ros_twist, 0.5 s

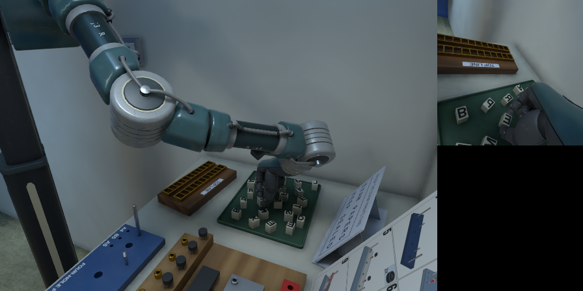R 372 -428 28, -16 7 -98, 33 94 1, 6, tips 15 32 124, 16 62 125, 6 44 71, -10 40 63, -21 39 57. Base. Camera -39 -849 439, 51 76 -41, 82 -57 -2

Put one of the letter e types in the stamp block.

twist: {linear: {x: -0.071, y: 0.051, z: 0.110}, angular: {x: 0.00, y: 0.02, z: -1.05}}
gripper: {position: 0.000}
thumb: {thumb_x: 0.000, thumb_y: 0.000, thumb_z: 0.000}
index: {index_x: 0.000, index_y: 0.000, index_z: 0.000}
middle: {middle_x: 0.000, middle_y: 0.001, middle_z: -0.009}
ring: {ring_x: 0.000, ring_y: 0.002, ring_z: -0.009}
little: {little_x: -0.002, little_y: 0.002, little_z: -0.005}
cmd_vel: {linear: {x: 0.000, y: 0.000}, angular: {z: 0.000}}
